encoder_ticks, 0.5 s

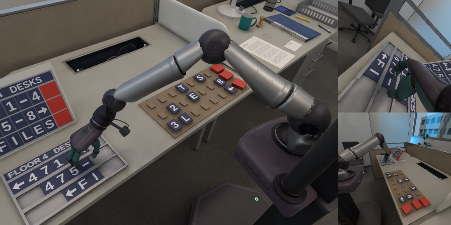R joints -37 69 31 64 19 27 -76, 375 605 37, -3 13 -99, -22 97 13, 48, tips 15 15 124, 24 78 125, 7 78 125, -10 40 66, -22 40 59. Torso joints 629. Base. Camera -141 657 794, 56 -41 -72, -49 -86 10
1630,2828,2402,2771,2268,2360,1186,48,15,15,124,24,78,125,7,78,125,-10,40,66,-22,40,59,629,0,0,2048

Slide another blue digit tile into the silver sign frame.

1776,2703,2420,2965,2291,2370,1114,48,15,16,124,24,78,125,7,78,125,-10,40,66,-22,40,59,629,0,0,2048
